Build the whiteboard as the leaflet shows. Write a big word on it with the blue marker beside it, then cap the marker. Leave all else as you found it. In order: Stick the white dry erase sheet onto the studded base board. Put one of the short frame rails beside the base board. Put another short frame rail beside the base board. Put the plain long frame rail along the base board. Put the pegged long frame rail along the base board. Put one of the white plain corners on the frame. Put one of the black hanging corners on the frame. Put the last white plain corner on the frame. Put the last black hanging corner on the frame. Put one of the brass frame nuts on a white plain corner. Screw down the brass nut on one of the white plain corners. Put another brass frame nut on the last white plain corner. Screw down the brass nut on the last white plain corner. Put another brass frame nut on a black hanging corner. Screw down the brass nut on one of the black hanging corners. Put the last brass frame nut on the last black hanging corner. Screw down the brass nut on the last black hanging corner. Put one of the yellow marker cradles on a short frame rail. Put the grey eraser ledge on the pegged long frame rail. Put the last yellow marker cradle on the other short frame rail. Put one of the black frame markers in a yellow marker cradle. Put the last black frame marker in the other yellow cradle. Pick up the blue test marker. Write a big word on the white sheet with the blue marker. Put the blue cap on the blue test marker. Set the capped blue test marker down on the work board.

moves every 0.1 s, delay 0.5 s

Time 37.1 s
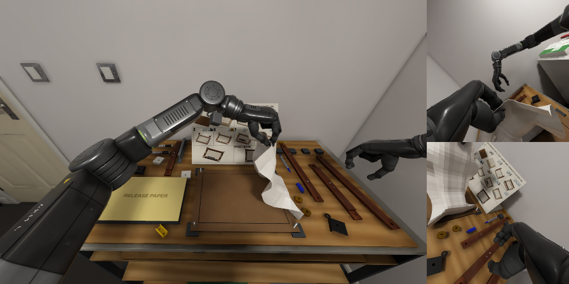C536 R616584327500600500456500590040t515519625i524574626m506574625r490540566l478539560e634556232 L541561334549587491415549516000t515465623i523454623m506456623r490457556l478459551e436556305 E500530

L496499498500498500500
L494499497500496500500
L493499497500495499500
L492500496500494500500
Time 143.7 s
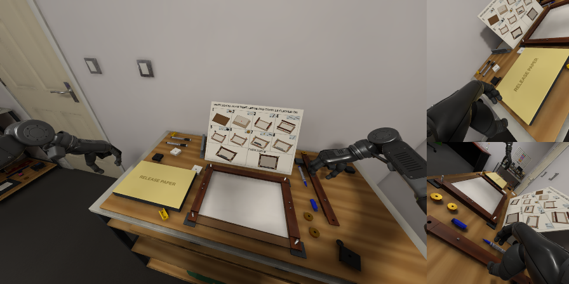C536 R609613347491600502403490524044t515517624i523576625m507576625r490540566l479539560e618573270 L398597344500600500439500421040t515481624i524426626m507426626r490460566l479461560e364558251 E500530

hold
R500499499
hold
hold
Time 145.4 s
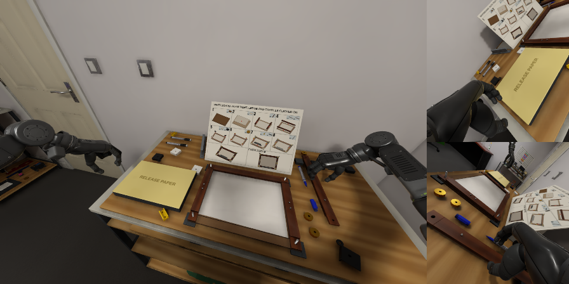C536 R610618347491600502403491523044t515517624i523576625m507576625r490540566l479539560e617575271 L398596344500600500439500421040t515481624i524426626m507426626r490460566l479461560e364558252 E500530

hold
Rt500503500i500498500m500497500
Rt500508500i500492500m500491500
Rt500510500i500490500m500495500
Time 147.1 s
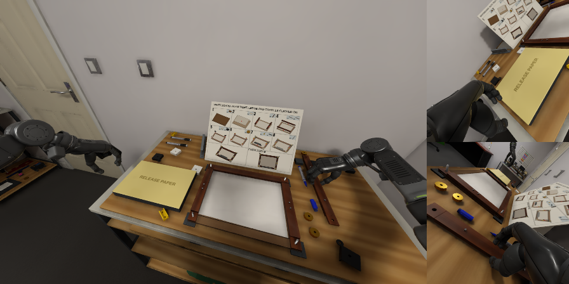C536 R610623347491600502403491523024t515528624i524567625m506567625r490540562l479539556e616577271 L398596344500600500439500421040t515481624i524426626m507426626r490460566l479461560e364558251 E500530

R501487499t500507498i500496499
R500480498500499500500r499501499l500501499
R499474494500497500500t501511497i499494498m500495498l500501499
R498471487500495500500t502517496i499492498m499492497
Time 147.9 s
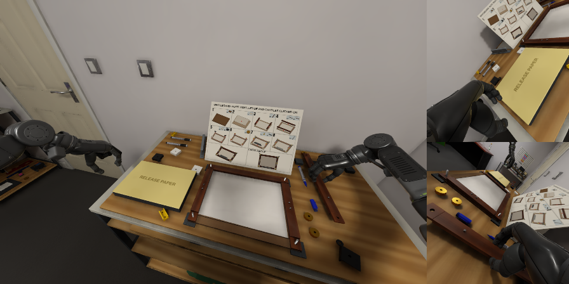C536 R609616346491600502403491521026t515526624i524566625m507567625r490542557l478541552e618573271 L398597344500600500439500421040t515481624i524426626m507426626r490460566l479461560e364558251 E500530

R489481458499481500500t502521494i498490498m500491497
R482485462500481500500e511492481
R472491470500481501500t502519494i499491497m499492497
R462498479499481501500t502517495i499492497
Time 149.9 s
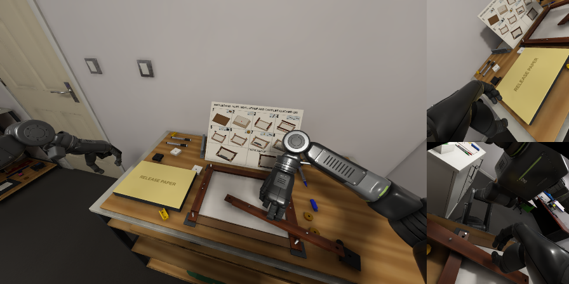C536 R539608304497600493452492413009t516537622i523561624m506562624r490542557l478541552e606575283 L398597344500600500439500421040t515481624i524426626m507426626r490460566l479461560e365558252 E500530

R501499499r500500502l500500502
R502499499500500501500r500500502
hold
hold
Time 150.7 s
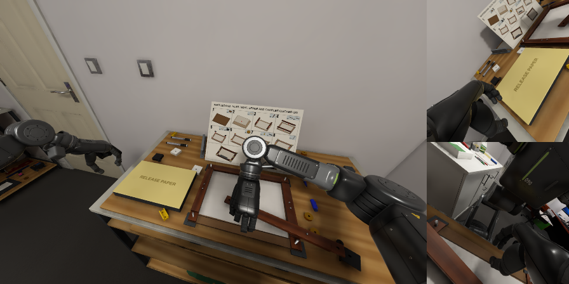C536 R523610300499600492472492404023t515528624i524566625m506566625r490541566l479539559e593573293 L398597344500600500439500421040t515481624i524426626m507426626r490460566l479461560e365558252 E500530

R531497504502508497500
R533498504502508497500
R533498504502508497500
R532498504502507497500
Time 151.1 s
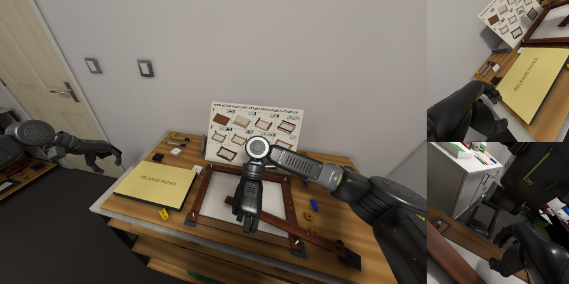C536 R527610301500600493469494405037t515521624i524573625m506573625r490541566l479539559e597573291 L398597344500600500439500421040t515481624i524426626m507426626r490460566l479461560e365558251 E500530

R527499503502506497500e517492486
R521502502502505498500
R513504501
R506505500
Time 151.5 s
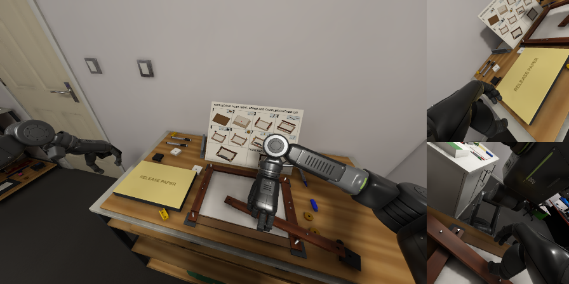C536 R540609303503600496458498409043t515518624i524576625m506576625r490541566l479539559e606571284 L398597344500600500439500421040t515481624i524426626m507426626r490460566l479461560e365558251 E500530

R502504500
R501503499
R500501499 L501498499
hold
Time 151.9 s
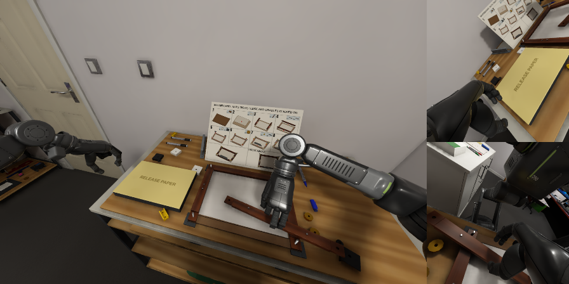C536 R549610305506600498452501412043t515518624i524576625m506576625r490541566l479539559e611570280 L398597344500600500439500421040t515481624i524426626m507426626r490460566l479461560e365558252 E500530

hold
hold
R500502499500501499500
R500506499
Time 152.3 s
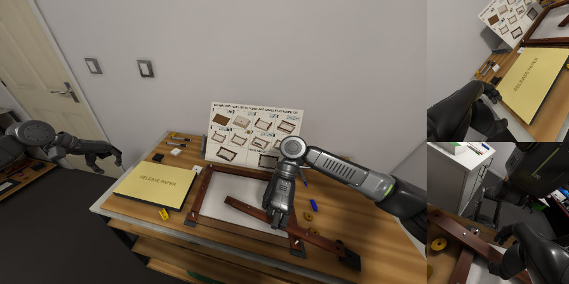C536 R549612305506600498452501412043t515518624i524576625m506576625r490541566l479539559e612570279 L398597344500600500439500421040t515481624i524426626m507426626r490460566l479461560e365558252 E500530

R499509499
R499511499501500500500
R500511499
R501510499
R501506499
R500504499
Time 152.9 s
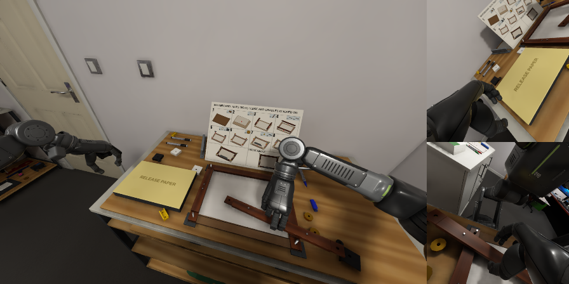C536 R549613305507600498451501413043t515518624i524576625m506576625r490541566l479539559e611571279 L398597344500600500439500421040t515481624i524426626m507426626r490460566l479461560e365558252 E500530

hold
hold
Rt500504500i500497500m500497500
Rt500506500i500492500m500491500
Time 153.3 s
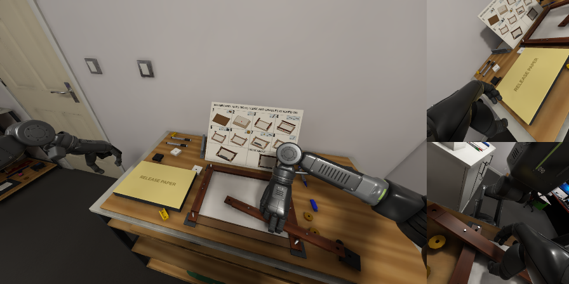C536 R549618305507600498451502413043t515518624i524576625m506576625r490541566l479539559e611573279 L398597344500600500439500421040t515481624i524426626m507426626r490460566l479461560e365558252 E500530

Ri500490500m500495500
Rt500505500i500495500m500495500
Rt500504500i500496500m500496500
Rt500504500
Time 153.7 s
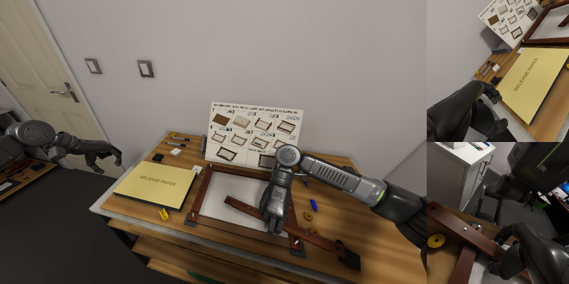C536 R548619305507600498451502413042t515518624i524576625m506576625r490541566l479539559e611573279 L398597344500600500439500421040t515481624i524426626m507426626r490460566l479461560e365558252 E500530

Rt501507498i499496499m500497498r500500499
Rt502522493i498489497m499491496r500500497l500500498
Rt503532488i498484495m499486494
Rt503528490i498485495m499487495r500500497l501500497
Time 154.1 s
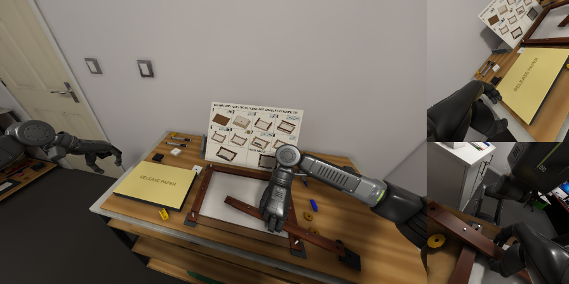C536 R548619305507600499451502413029t515524624i524568625m506569625r490541566l479539559e611573279 L398597344500600500439500421040t515481624i524426626m507426626r490460566l479461560e365558252 E500530

Ri498484495m500486495r500500497
Rt503525491i498485495m500487495l501501498
Rt502523493i499486496m500489496r500500497l501501498
R501499499t502520494i499488497m499490497l500500498
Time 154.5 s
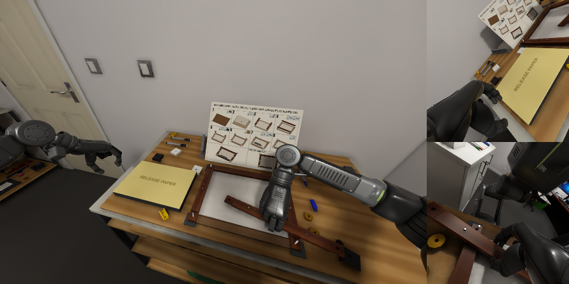C536 R549619305507600499451502413024t515527624i523567625m506567625r490541564l478540558e611573279 L398597344500600500439500421040t515481624i524426626m507426626r490460566l479461560e365558252 E500530

Rt501517495i499490497m499492497r500501497l500500498
Rt501514496i499492498m500493498l500500498
R502499499t501511497i499493498m500495498r500501497l500501498
Rt501510498i499494499l500501498
Rt501512497i499493498r500501498
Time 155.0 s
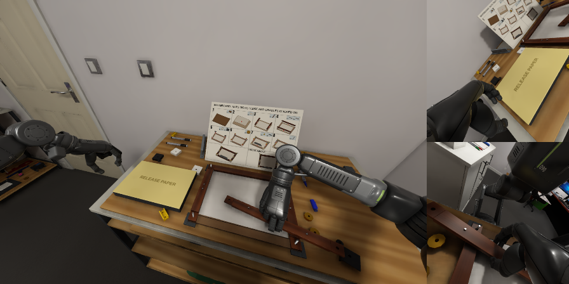C536 R549619305507600499451502413024t515527624i524566625m507567625r490541560l479540555e611573279 L398597344500600500439500421040t515481624i524426626m507426626r490460566l479461560e365558252 E500530

Rt502516496i499491498m500493498l500501499
Rr499501499
Rt502518495m499492497
R500498499
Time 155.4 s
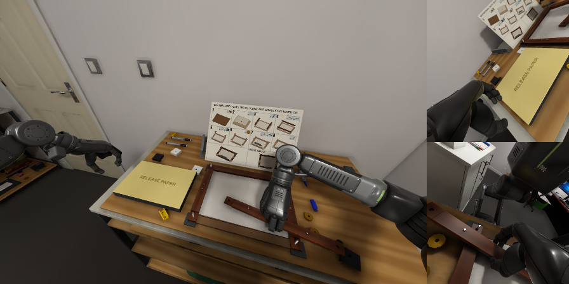C536 R549619305507600499451502413025t515526624i524566625m507567625r490542557l479541552e611573279 L398597344500600500439500421040t515481624i524426626m507426626r490460566l479461560e365558252 E500530

R500495499t502516496r500501500
R501489499t502515497m500493498
R501484499
R497482499500499500500m500494498
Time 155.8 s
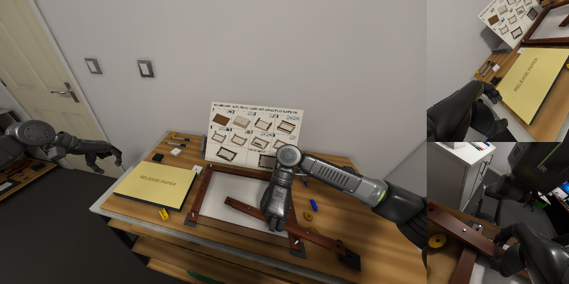C536 R549619305507600498451502413025t515526624i524566625m507567625r490542556l478542551e611573279 L398597344500600500439500421040t515481624i524426626m507426626r490460566l479461560e365558252 E500530

R491484498500498500500t502513497i499493498m500495498
R482489496500496501500t501510497i499494498m500496498
R475494494500494502500t501508498i499495499m500497499e485499515
R469497494500492503500t501507498i499496499e481501517
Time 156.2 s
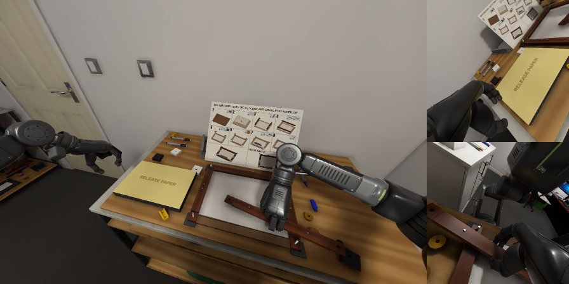C536 R549617305507600499451502413025t515526624i524566626m506566625r490543556l478542551e611572279 L398597344500600500439500421040t515481624i524426626m507426626r490460566l479461560e365558252 E500530

R466499494500492503500t501511498i499495499m500496499e477503518
R466499493499492503500t502515497i499492498m499494498
R468500493499492503500t502516496
R471501494500493503500t502515496
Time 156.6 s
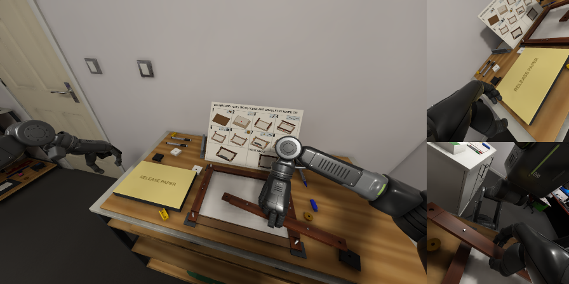C536 R545611304507600499454502411025t515526624i524566625m507566625r490543556l478542551e609571282 L398597344500600500439500421040t515481624i524426626m507426626r490460566l479461560e365558252 E500530

R478503495500494502500t501513497
R486504497500496502500t501511497i499493498m500495498
R494506498t501510498m500495499
R499505499m500496499
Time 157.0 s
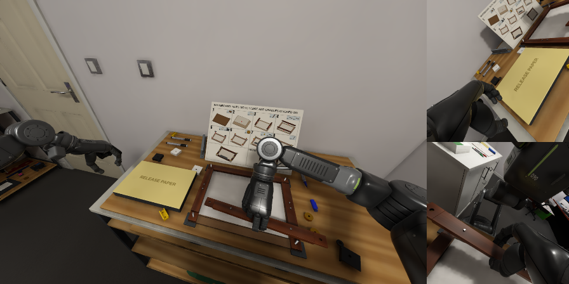C536 R529611301503600498466499406025t515526624i524566626m506567625r490543556l478542551e597573291 L398597344500600500439500421040t515481624i524426626m507426626r490460566l479461560e365558252 E500530

R501504499
hold
hold
Rt501510498i499495499
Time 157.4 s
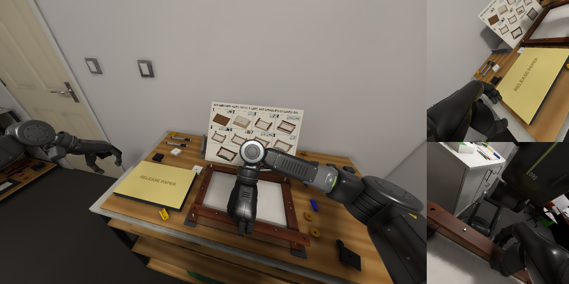C536 R521612300500600498472498404025t515526624i524566626m506567625r490543556l478542551e592574293 L398597344500600500439500421040t515481624i524426626m507426626r490460566l479461560e365558252 E500530

R501499499
Rt501509498
Rm500497499
R500500499
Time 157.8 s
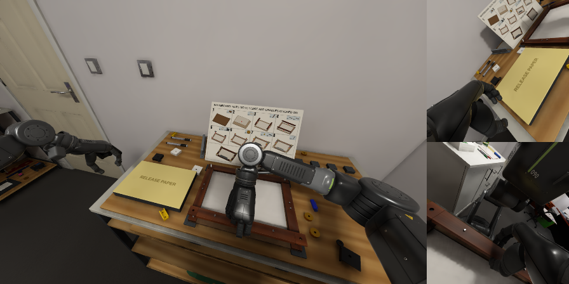C536 R520614300500600498473498404026t515525624i524566625m506566625r490543556l478542551e592576293 L398597344500600500439500421040t515481624i524426626m507426626r490460566l479461560e365558252 E500530

R500501499500499500500
R500503499t501508498
R500504499
R500506499
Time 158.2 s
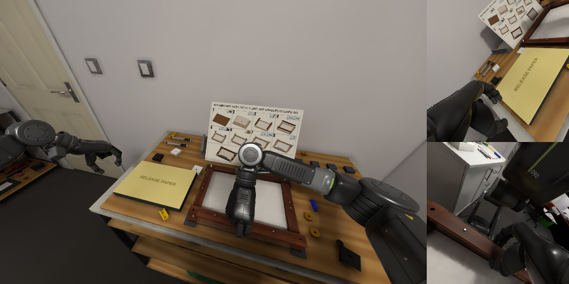C536 R520614300500600498473498404026t515525624i524566626m506567625r490543556l478542551e592576293 L398597344500600500439500421040t515481624i524426626m507426626r490460566l479461560e365558252 E500530

R501506499t501511498i499494499m500496499
R501505499t501513497i499493498m500495498
R501503499
Rt501512497
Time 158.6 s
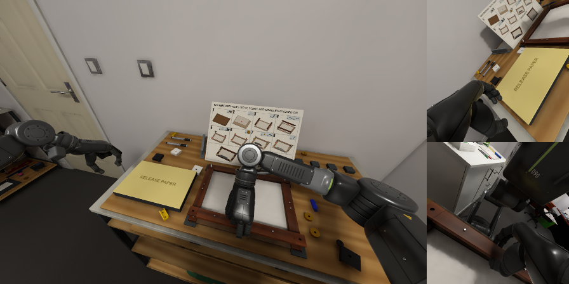C536 R520616300500600498473498404026t515525624i524566626m506567625r490543556l478542551e591576293 L398597344500600500439500421040t515481624i524426626m507426626r490460566l479461560e365558252 E500530

Rt501511498m500496499
hold
Rt501512497
Rt501511497
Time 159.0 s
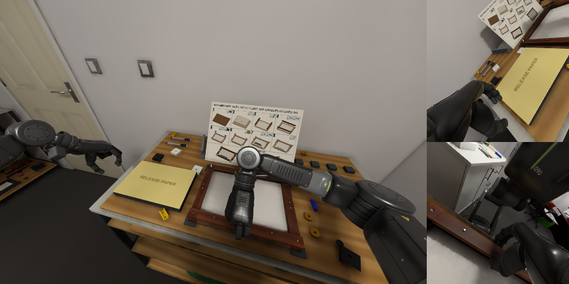C536 R520618300500600498473498404025t515526624i524566626m506567625r490543556l478542551e591578293 L398597344500600500439500421040t515481624i524426626m507426626r490460566l479461560e365558252 E500530

R501501499t501509498i499495499
R501504499501499500500m500497499
R501507498t501511498i499494499m500496499
R500506498i500493498
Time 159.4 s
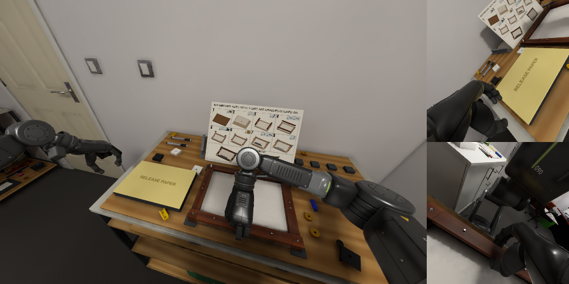C536 R520619300500600498473498404026t515525624i524566625m507567625r490543556l478542551e591578293 L398597344500600500439500421040t515481624i524426626m507426626r490460566l479461560e365558252 E500530

R501504498
R501501499t501509498i500494498
Rt501508498i499495499m499497499
Rt501507499i499496499m499498499
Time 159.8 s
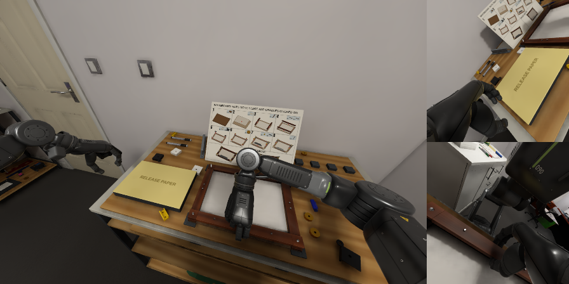C536 R520620300500600499474499403026t515525624i523566626m507567626r490543556l478542551e591579293 L398597344500600500439500421040t515481624i524426626m507426626r490460566l479461560e365558252 E500530

Rr500499501l501499501
Rt501506499m500498499l500500501
Rt500502500i500499500m500499500r500501500l500500501
Rt500499500i500501500m501500500r500501499l500501499
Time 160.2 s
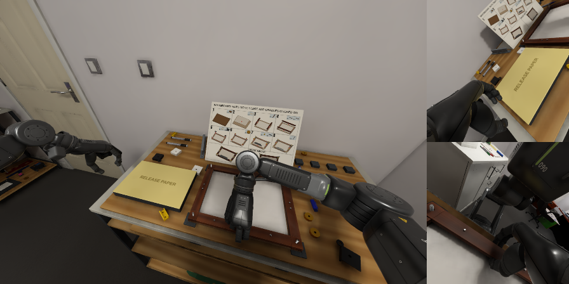C536 R520621300500600499474499403026t515525624i524566625m507566626r490543556l478542551e591579292 L398597344500600500439500421040t515481624i524426626m507426626r490460566l479461560e365558252 E500530

Rt500498500i500501500m500501500
Rt500498500i500502500m500502500
Rt500497500i500503500m500503500
Rt500494500i500507500m500507500r500499501l500499501
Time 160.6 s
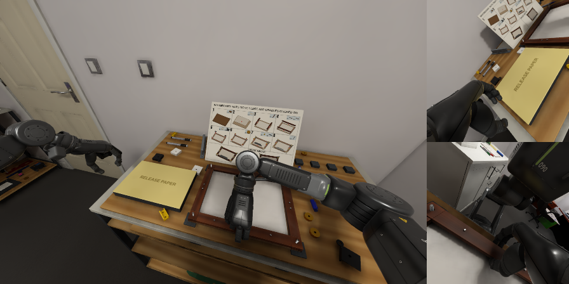C536 R520621300500600499474499403026t515525625i524566626m506567625r490542557l478541552e591579292 L398597344500600500439500421040t515481624i524426626m507426626r490460566l479461560e365558252 E500530

Rt500493500r500500503l500499503
Rt500493500r500499504l501498505
Rt501495500r500497505l501497504
Rt501496500r500498506l501498504
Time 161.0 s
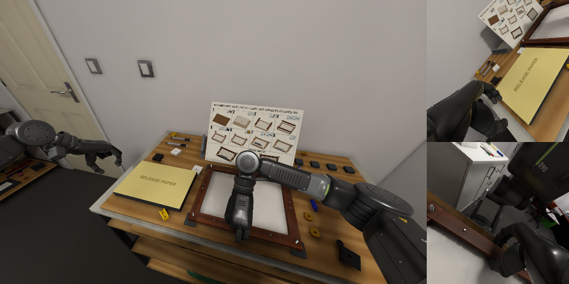C536 R520621300500600499474499403029t515524625i524567626m506568626r490543556l478542551e591579292 L398597344500600500439500421040t515481624i524426626m507426626r490460566l479461560e365558252 E500530

R501495499r500500504l500499504
R500489500500501501500r500501503e501492502
R499479503500503501500t500502500r500500502
R496473506500505500500t499500500i500504500m500504500
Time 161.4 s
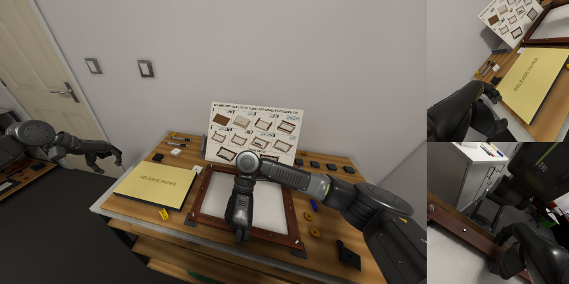C536 R520621300500600499474499403041t515518624i524574626m506574626r490543559l478541554e591579292 L398597344500600500439500421040t515481624i524426626m507426626r490460566l479461560e365558252 E500530

R492472513500510500500i500505500m500505500
R488478519500514500500
R486487523500517500500t500499500
R485494524501518500500
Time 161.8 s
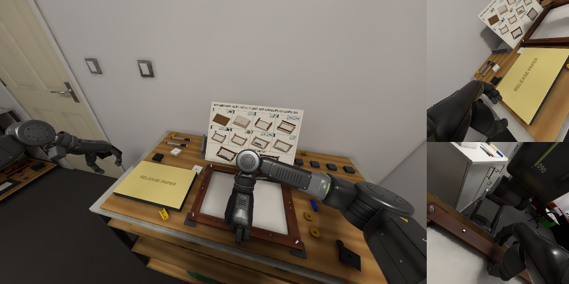C536 R520620300499600499474499403045t515515624i524574626m506575626r490541564l478539559e592578293 L398597344500600500439500421040t515481624i524426626m507426626r490460566l479461560e365558252 E500530

R485497525501519500500
R485498525501519500500
R485499525500519500500e491496505
R484500525500519500500e491496505
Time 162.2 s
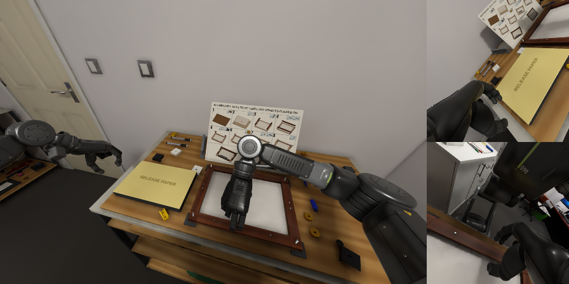C536 R517610305499600499461499408049t515515624i524579626m506579626r490541565l478539559e590573295 L398597344500600500439500421040t515481624i524426626m507426626r490460566l479461560e365558252 E500530

R485500525501519500500e491497505
R485499525501519501500e490498505
R485498525501519501500
R485499525501518500500
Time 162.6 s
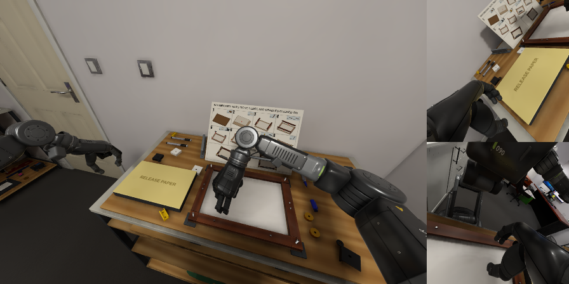C536 R510608316500600500438500422050t515515624i524579626m506580626r490541565l478539559e586572297 L398597344500600500439500421040t515481624i524426626m507426626r490460566l479461560e365558252 E500530

R484499525501518500500
R484499525501519500500
R485498525501519500500
R485499525501519500500
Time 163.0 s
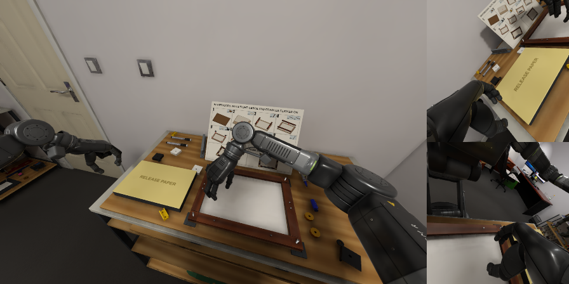C536 R502608328500600499417499444050t515515624i524579626m506580626r490541565l478539559e581570299 L398596344500600500439500421040t515481624i524426626m507426626r490460566l479461560e365558251 E500530

R485499525501519500500
R484499525501519500500
R484499525501519500500e483492505
R484499525500519500500
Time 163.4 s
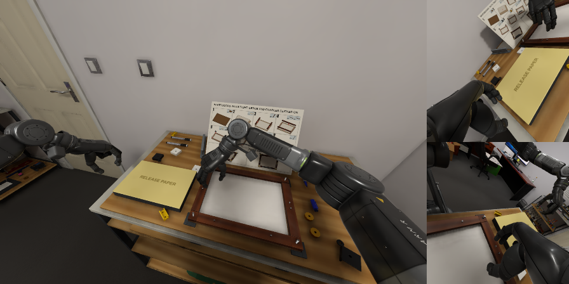C536 R496608337500600500406500465050t515515624i524579626m506580626r490541565l478539559e577570301 L398596344500600500439500421040t515481624i524426626m507426626r490460566l479461560e365558251 E500530

R485499525500519500500
R486502524501518500500
R486506523501517500500
R487509520501515501500
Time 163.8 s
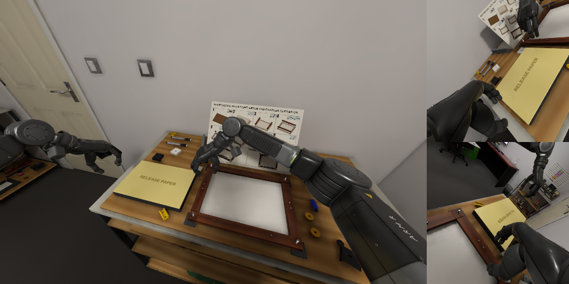C536 R490608348500600500400500492050t515515624i524579626m506580626r490541565l478539559e571568303 L398597344500600500439500421040t515481624i524426626m507426626r490460566l479461560e365558251 E500530

R491512514501511500500
R495512508501507500500
R499509503
R501504500
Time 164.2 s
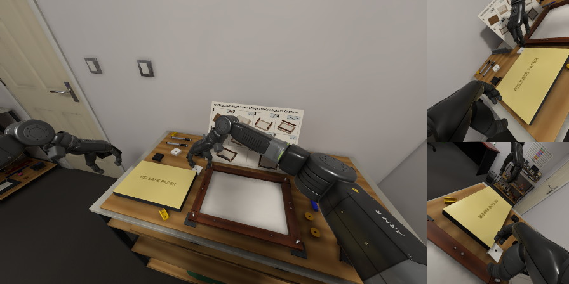C536 R483609359501600499402501519050t515515624i524579626m506580626r490541565l478539559e563566304 L398597344500600500439500421040t515481624i524426626m507426626r490460566l479461560e365558251 E500530

R501501499
hold
hold
hold
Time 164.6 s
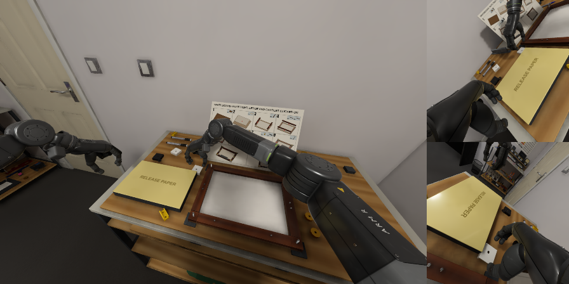C536 R479614366501600499407501536050t515515624i524579626m506580626r490541565l478539559e556567305 L398597344500600500439500421040t515481624i524426626m507426626r490460566l479461560e365558251 E500530

R501502498
R501505498
R501510498
R500512498
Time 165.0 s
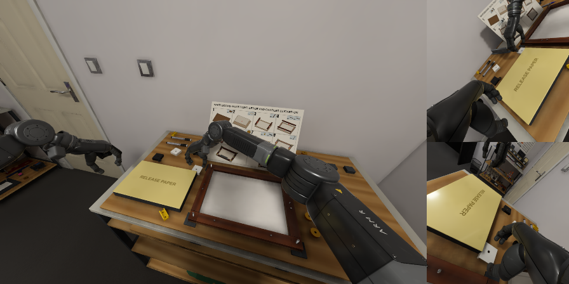C536 R478615366500600500407500535050t515515624i524579626m506580626r490541565l478539559e556568304 L398597344500600500439500421040t515481624i524426626m507426626r490460566l479461560e365558251 E500530

R500512498
R501510499
R502507499
R501504499
hold
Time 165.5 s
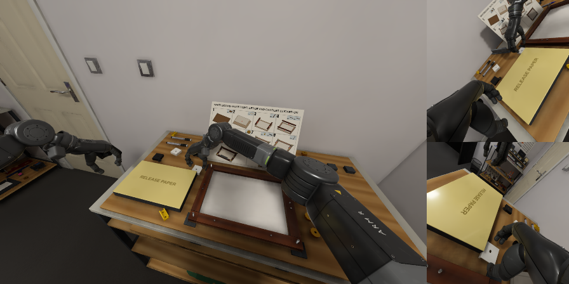C536 R478617366500600500406500535050t515515624i524579626m506580626r490541565l478539559e556569304 L398597344500600500439500421040t515481624i524426626m507426626r490460566l479461560e365558251 E500530

hold
hold
Rt500505500i500494500m500494500
R501499499500500501500
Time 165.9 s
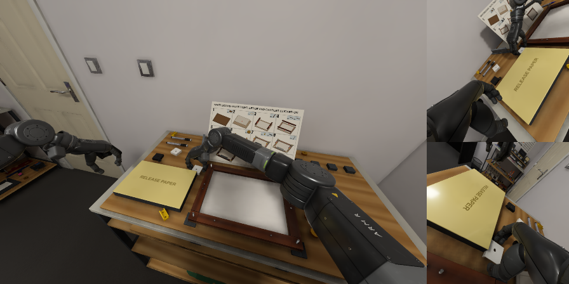C536 R478622366500600500406500535050t515515624i524579626m506580626r490541565l478539559e556572304 L398597344500600500439500421040t515481624i524426626m507426626r490460566l479461560e365558251 E500530

Rt500505500i500494500m500494500
Rt500501500i500498500m500499500
Rt500503499i500497499m500498499r500500499l501500499
Rm500499499r500500498l501501498
Rt500505499m500498499r500500497
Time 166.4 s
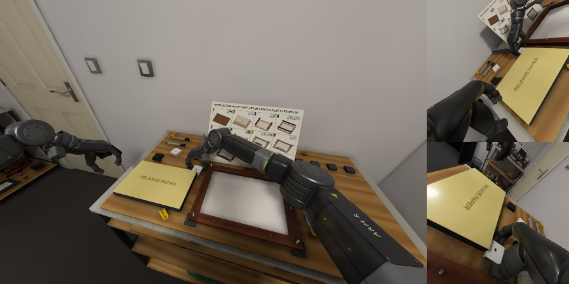C536 R478623366500600500406500535042t515518624i524575626m506575626r490541565l478539559e555572304 L398597344500600500439500421040t515481624i524426626m507426626r490460566l479461560e365558251 E500530

Rl500501498
Rt501504500r500500498
Rl500500499
hold
R501498499
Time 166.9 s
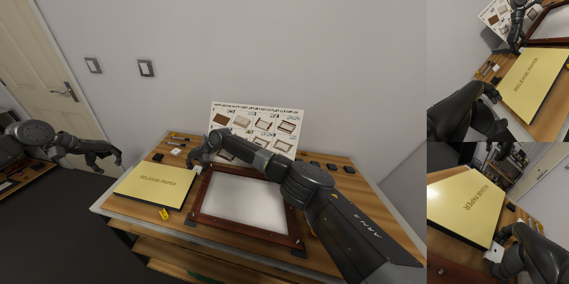C536 R478623366500600500406500535040t515518624i524573625m506574625r490541565l479539558e556572304 L398597344500600500439500421040t515481624i524426626m507426626r490460566l479461560e365558251 E500530

R501495499
R501490499e501492501
R501483499
R501477498
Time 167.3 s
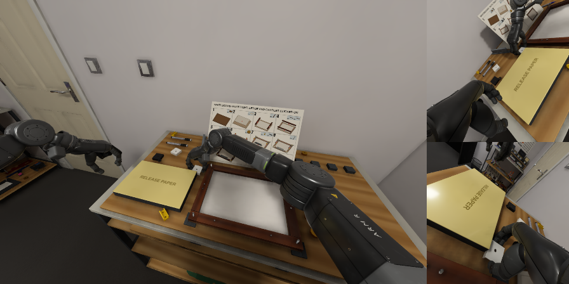C536 R478623366500600500406500535040t515518624i524573625m506574625r490541562l479540556e556572304 L398597344500600500439500421040t515481624i524426626m507426626r490460566l479461560e365558251 E500530

R501474492
R502474484
R502478472500499500500
R503484460500498500500
